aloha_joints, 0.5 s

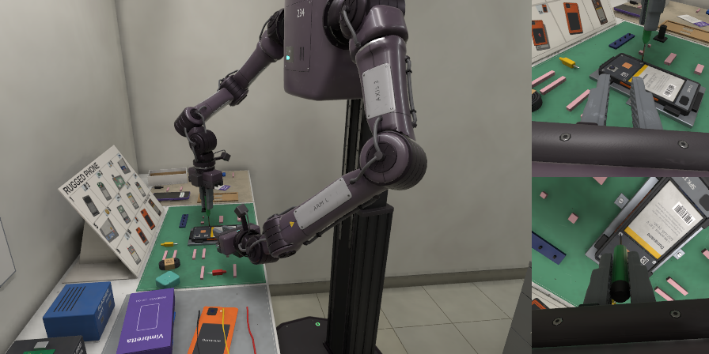R joints 32 40 -65 96 -75 -42 97, 365 -164 102, 0 0 -100, -55 84 0, 14. L joints 7 36 -62 76 -12 34 -166, 354 6 90, 31 -93 -21, -95 -31 0, 20. Torso joints 935. Base. Camera 504 862 562, -30 -89 -34, -95 32 0
[0.122, 0.630, -1.085, 1.325, -0.208, 0.601, -2.892, 0.18, 0.565, 0.705, -1.126, 1.680, -1.309, -0.734, 1.690, 0.13, 0.935, 0.000, 0.000, 0.000]

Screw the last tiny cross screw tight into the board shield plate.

[0.121, 0.632, -1.085, 1.328, -0.207, 0.600, -2.891, 0.18, 0.527, 0.708, -1.065, 1.700, -1.341, -0.757, 2.296, 0.00, 0.935, 0.000, 0.000, 0.000]
